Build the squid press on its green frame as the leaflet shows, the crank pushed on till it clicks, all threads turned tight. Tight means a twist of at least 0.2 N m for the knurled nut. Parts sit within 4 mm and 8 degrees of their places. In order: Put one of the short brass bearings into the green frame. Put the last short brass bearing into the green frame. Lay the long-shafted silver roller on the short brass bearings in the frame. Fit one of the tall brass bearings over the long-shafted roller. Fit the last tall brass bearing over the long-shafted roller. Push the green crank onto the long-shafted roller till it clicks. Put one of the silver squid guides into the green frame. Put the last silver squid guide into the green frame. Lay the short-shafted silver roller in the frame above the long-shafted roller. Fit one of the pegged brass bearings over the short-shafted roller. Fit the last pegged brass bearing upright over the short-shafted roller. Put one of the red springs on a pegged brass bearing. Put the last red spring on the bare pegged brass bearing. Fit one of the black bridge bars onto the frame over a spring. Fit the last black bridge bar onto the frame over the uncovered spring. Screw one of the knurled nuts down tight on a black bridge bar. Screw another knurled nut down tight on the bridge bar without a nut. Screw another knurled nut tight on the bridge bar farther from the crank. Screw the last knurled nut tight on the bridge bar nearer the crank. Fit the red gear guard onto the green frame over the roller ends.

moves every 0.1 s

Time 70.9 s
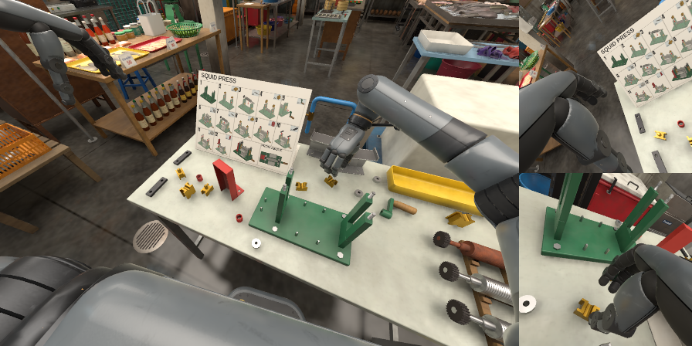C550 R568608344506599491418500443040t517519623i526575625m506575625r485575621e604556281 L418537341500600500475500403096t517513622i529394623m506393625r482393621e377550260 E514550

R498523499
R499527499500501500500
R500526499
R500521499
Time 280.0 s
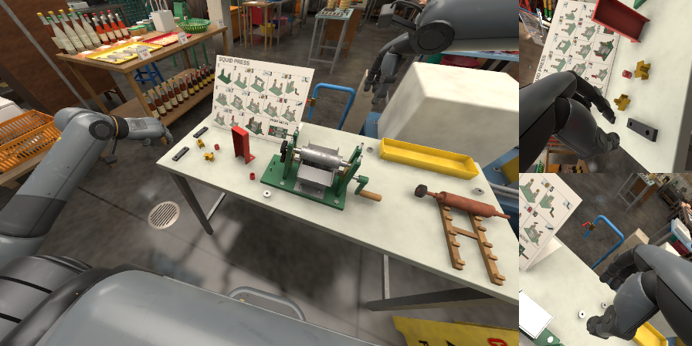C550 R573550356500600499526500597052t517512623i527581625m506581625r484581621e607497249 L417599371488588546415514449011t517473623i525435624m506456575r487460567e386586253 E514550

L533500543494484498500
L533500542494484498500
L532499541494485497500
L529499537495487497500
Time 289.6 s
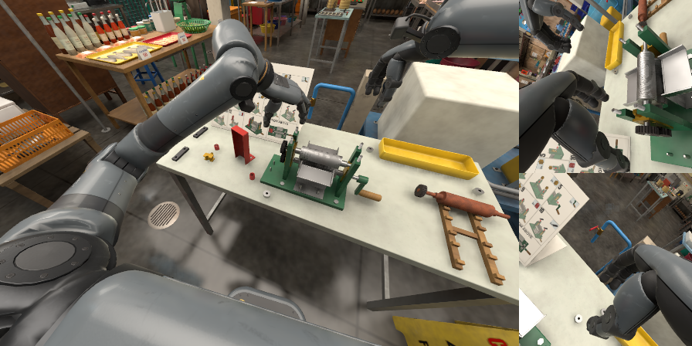C550 R579554360500600499510501599052t517512623i527581625m506581625r484581621e609501250 L516569356503595530402509480080t517499624i528404625m506401625r483401621e420573314 E514550

R523517515501483500500 L448512510493483500500t500490500i499510500m500511500r501512500
R524517514501482500500 L448512510493483500500t500488500i499511500m500512500r501512500
R525517514500482500500 L448512510493484500500t500492500i499510500m500512500r501512500
R523517514500483500500 L449512511493484500500t500495500i499510500m500512500r501512500
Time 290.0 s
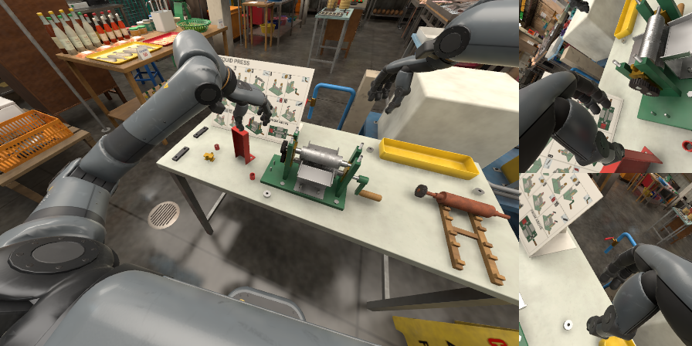C550 R588561365500600499487501599052t517512623i527581625m506581625r484581621e613508254 L496573360498598522409507459056t517487624i527416625m506414625r484415621e407575304 E514550

R521516513500485500500 L448513511494483499500t500497500i500505500m500505500r500505500
R516512510500488500500 L448513510494483498500i500505500m500506500r500505500
R510507506501492500500 L447512510494483498500t500497500
R505503502501496500500 L447512510494484498500t500501500m500501500e485506476
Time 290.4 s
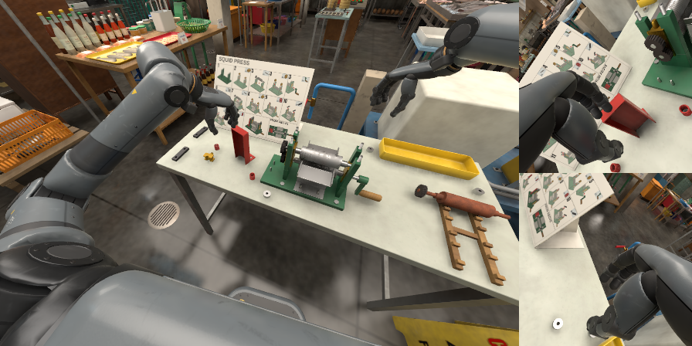C550 R597567370500600499466500594052t517512623i527581625m506581625r484581621e613514259 L471580364496599510424504435042t517483624i526425625m506424625r485424621e396577292 E514550

L447513510494483498500t500495499i500504499m500502499
L451518510494483498500t500498500i500501500m500501500
L458523509495484497500t500496500i500502500m500502500
L471533506497490498500t499500500i500498500m500501500
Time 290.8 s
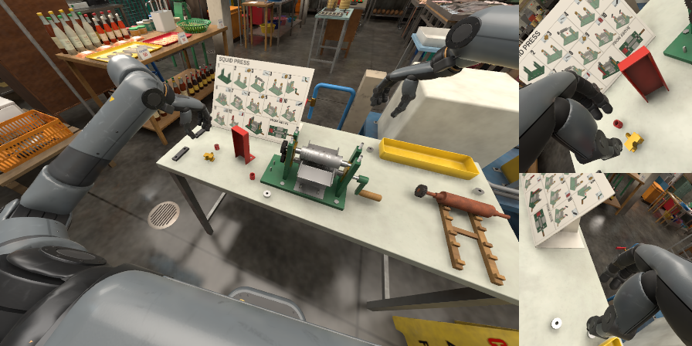C550 R597567370500600500465500594052t517512623i527581625m506581625r484581621e614515259 L450587368500600501443501418038t517480624i526427625m506425625r485425621e392580282 E514550

R500500500 L483540503t500501500i500499500
L493535501t500501500
L499525500m500499500
L501512500
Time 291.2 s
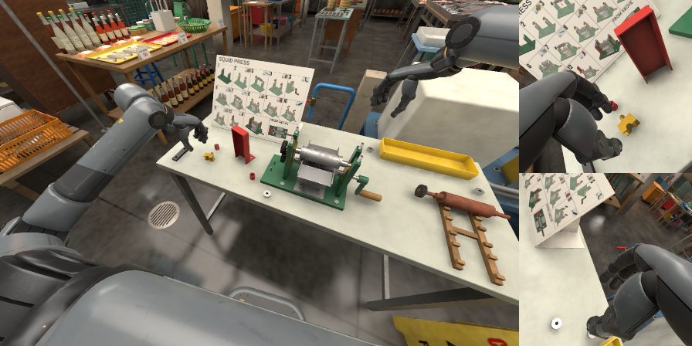C550 R597567370500600500465500594052t517512623i527581625m506581625r484581621e614515259 L445602369500600500445500416038t517481624i526426625m506426625r485425621e391585276 E514550

hold
hold
hold
Lt500504501i501495501m500504498r500501499
Lt500513502i501488502m500517488r501513494
